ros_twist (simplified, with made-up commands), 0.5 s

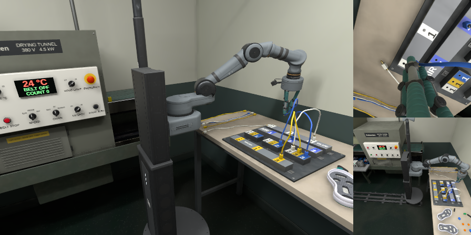R 665 -172 1009, 10 12 -99, -30 -94 -14, 16. Base. Camera -355 -874 1385, 39 86 -34, 90 -43 -5

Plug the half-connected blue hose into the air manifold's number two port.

twist: {linear: {x: -0.082, y: -0.251, z: 0.051}, angular: {x: -1.02, y: 0.23, z: 0.03}}
gripper: {position: 0.000}
cmd_vel: {linear: {x: 0.000, y: 0.000}, angular: {z: 0.000}}
